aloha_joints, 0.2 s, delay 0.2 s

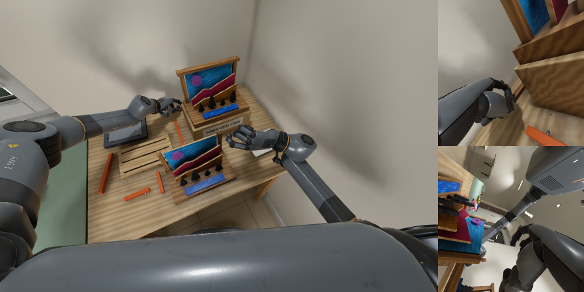R joints -11 33 -16 107 -47 59 12, 446 -81 217, 73 68 -8, -59 68 43, 30, tips 17 15 108, 27 78 109, 6 44 75, -13 40 67. L joints 62 47 -97 55 -28 7 131, 723 181 29, 14 -16 -98, -92 33 -19, 0, tips 35 -77 94, 30 -110 120, 6 -41 65, -13 -38 59. Torso joints 637. Base. Head -4 57. Camera 119 -5 638, 54 -4 -84, -8 -100 0
[1.082, 0.814, -1.689, 0.960, -0.496, 0.120, 2.286, 0.00, 0.035, -0.077, 0.094, 0.030, -0.110, 0.120, 0.006, -0.041, 0.065, -0.013, -0.038, 0.059, -0.196, 0.574, -0.280, 1.876, -0.816, 1.027, 0.214, 0.31, 0.017, 0.015, 0.108, 0.027, 0.078, 0.109, 0.006, 0.044, 0.075, -0.013, 0.040, 0.067, 0.637, 0.000, 0.000, 0.000, -0.076, 1.003]

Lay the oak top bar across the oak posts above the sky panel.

[1.055, 0.785, -1.663, 0.923, -0.491, 0.124, 2.257, 0.00, 0.035, -0.078, 0.094, 0.029, -0.110, 0.120, 0.006, -0.040, 0.065, -0.013, -0.038, 0.059, -0.196, 0.574, -0.280, 1.876, -0.816, 1.027, 0.214, 0.31, 0.017, 0.015, 0.108, 0.027, 0.078, 0.108, 0.006, 0.044, 0.075, -0.013, 0.040, 0.066, 0.637, 0.000, 0.000, 0.000, -0.076, 1.003]
